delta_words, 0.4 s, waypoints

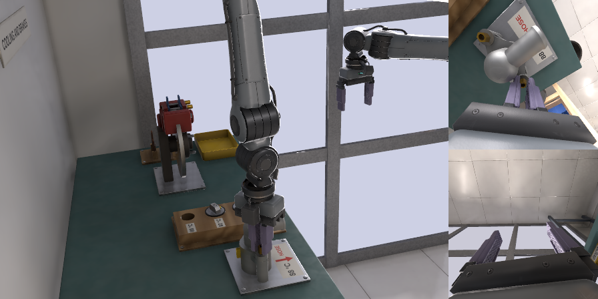R 391 534 1550, 0 100 0, -93 0 -38, 94. L 37 617 899, 0 100 1, 82 0 -58, 16. Base. Camera 715, -3 40 92, 100 7 0

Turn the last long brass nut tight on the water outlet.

R near 1 L left 1 up 1 near 1 tipaway 0 open 12 B500500500
